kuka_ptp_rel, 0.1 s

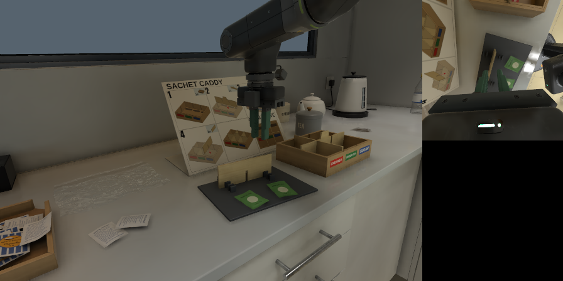R joints 32 28 72 0 80 76, 452 -326 1031, -1 0 -100, -95 31 0, 20. Torso joints 385. Base. Camera 286 269 1203, 44 -85 -29, -89 -45 -5

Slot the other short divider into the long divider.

PTP_REL {A1 -1.61, A2 0.14, A3 -0.41, A4 0.13, A5 0.44, A6 6.56}
